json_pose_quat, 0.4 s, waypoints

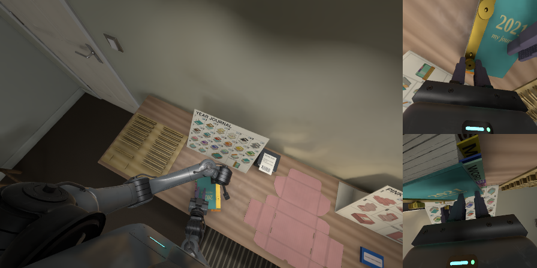R 225 36 79, 78 25 -58, -30 95 0, 24. L 319 -20 96, 0 0 -100, -55 83 0, 23. Base. Head 29 68. Camera 210 27 982, 33 18 -93, 48 -88 0
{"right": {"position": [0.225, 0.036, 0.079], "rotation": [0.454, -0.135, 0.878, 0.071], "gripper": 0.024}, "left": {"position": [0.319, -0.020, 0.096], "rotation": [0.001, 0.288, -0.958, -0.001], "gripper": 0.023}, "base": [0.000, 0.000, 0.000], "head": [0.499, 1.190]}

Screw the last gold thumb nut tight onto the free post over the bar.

{"right": {"position": [0.225, 0.035, 0.078], "rotation": [0.452, -0.135, 0.879, 0.071]}, "left": {"position": [0.310, -0.026, 0.095], "rotation": [0.001, 0.286, -0.958, -0.001], "gripper": 0.000}}
